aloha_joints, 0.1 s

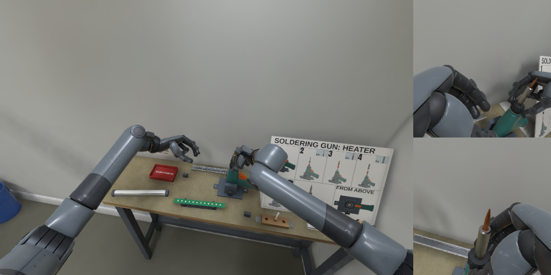R joints 41 34 -54 95 28 -53 79, 645 -4 162, 2 47 -88, 100 -7 -1, 28, tips 16 24 124, 26 69 125, 6 69 125, -14 42 56. L joints 23 35 -9 88 90 -64 12, 618 158 209, -23 -81 -54, -96 28 -1, 27, tips 17 -25 123, 25 -68 125, 6 -68 124, -13 -41 67. Torso joints 703. Base. Camera 135 15 709, 76 14 -63, 18 -98 0
[0.402, 0.619, -0.155, 1.536, 1.577, -1.114, 0.203, 0.28, 0.017, -0.025, 0.123, 0.025, -0.068, 0.125, 0.006, -0.068, 0.124, -0.013, -0.041, 0.067, 0.710, 0.602, -0.943, 1.653, 0.483, -0.920, 1.376, 0.30, 0.016, 0.024, 0.124, 0.026, 0.069, 0.125, 0.006, 0.069, 0.125, -0.014, 0.042, 0.056, 0.703, 0.000, 0.000, 0.000]

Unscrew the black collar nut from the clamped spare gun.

[0.403, 0.619, -0.155, 1.535, 1.577, -1.115, 0.203, 0.28, 0.017, -0.025, 0.123, 0.025, -0.069, 0.125, 0.006, -0.069, 0.124, -0.013, -0.041, 0.067, 0.653, 0.459, -0.928, 1.643, 0.138, -1.185, 1.757, 0.36, 0.016, 0.021, 0.124, 0.026, 0.072, 0.125, 0.006, 0.073, 0.125, -0.014, 0.041, 0.062, 0.703, 0.000, 0.000, 0.000]
